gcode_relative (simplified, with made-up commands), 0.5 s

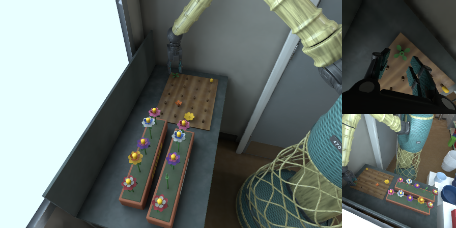R 567 -782 88, 0 0 -100, -100 7 0, 54. Base. Camera 808 222 912, -13 -62 -78, -97 22 -2

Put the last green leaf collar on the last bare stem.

G91 G1 X-3.1 Y-11.0 Z-20.2 A-0.1 B-0.4 C-0.7 S54.1
